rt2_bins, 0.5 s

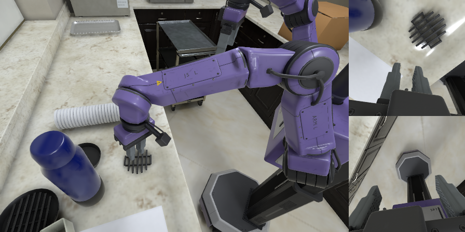R 424 22 373, 0 1 -100, 0 -100 -1, 94. L 507 444 184, 4 10 -99, -24 -96 -11, 23. Camera 302 627 636, 29 -61 -74, -86 -50 7

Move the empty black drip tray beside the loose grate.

0 128 128 128 128 128 128 0 210 134 79 150 124 82 191
